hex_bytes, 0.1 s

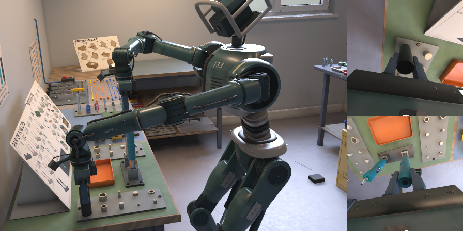R -201 462 1435, -1 100 0, -23 0 97, 27. L -304 645 1096, 0 100 0, -23 0 97, 33. Base. Camera 1498, -1 33 95, 100 3 0

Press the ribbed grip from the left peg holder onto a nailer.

801800828800800800FFE800800800800800800FFB800800800
